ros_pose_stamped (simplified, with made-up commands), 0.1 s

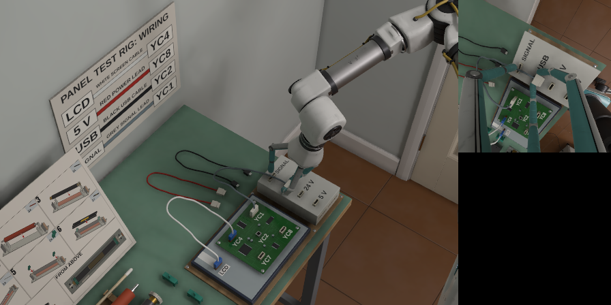R 478 -240 66, 24 -4 -97, -95 21 -24, 44, tips 0 -51 199, 17 2 201, -17 5 201. Base. Camera 142 731 1437, 29 -56 -78, -89 -46 0
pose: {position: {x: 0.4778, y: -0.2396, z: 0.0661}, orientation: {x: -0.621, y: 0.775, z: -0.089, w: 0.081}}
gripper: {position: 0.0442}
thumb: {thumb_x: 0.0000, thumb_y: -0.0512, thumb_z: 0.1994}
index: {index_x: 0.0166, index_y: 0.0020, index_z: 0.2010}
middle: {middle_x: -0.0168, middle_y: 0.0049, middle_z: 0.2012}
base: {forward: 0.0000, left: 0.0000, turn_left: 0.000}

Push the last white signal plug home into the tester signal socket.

pose: {position: {x: 0.4788, y: -0.2407, z: 0.0669}, orientation: {x: -0.620, y: 0.775, z: -0.089, w: 0.079}}
gripper: {position: 0.0294}
thumb: {thumb_x: 0.0000, thumb_y: -0.0516, thumb_z: 0.1997}
index: {index_x: -0.0032, index_y: 0.0028, index_z: 0.1964}
middle: {middle_x: 0.0040, middle_y: 0.0010, middle_z: 0.1957}
